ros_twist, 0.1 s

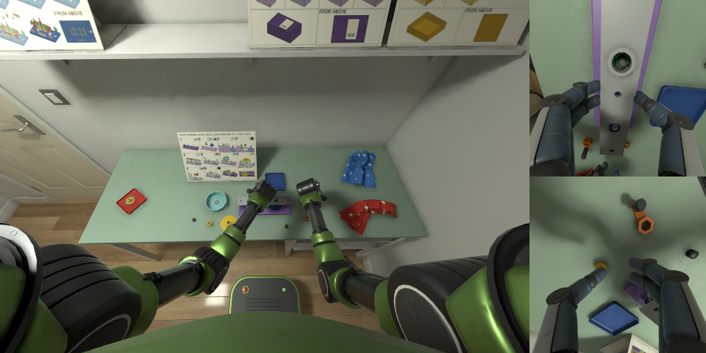R 539 -220 886, 0 0 -100, -80 60 0, 30, tips 0 -24 145, 12 23 147, -12 23 146. L 536 1 886, 0 0 -100, 100 2 0, 42, tips 0 30 145, 12 -30 147, -12 -30 146. Base. Head 0 57. Camera 104 -1 1795, 54 0 -84, 0 -100 0

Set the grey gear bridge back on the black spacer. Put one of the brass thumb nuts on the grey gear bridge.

right_twist: {linear: {x: 0.000, y: 0.000, z: 0.000}, angular: {x: 0.00, y: 0.00, z: 0.00}}
right_gripper: {position: 0.030}
right_thumb: {thumb_x: 0.000, thumb_y: 0.000, thumb_z: 0.000}
right_index: {index_x: 0.000, index_y: 0.000, index_z: 0.000}
right_middle: {middle_x: 0.000, middle_y: 0.000, middle_z: 0.000}
left_twist: {linear: {x: 0.005, y: -0.002, z: -0.045}, angular: {x: 0.00, y: 0.00, z: 0.00}}
left_gripper: {position: 0.027}
left_thumb: {thumb_x: 0.000, thumb_y: 0.000, thumb_z: 0.000}
left_index: {index_x: 0.000, index_y: 0.000, index_z: 0.000}
left_middle: {middle_x: 0.000, middle_y: 0.000, middle_z: 0.000}
cmd_vel: {linear: {x: 0.000, y: 0.000}, angular: {z: 0.00}}
head: {pan: 0.00, tilt: 0.00}
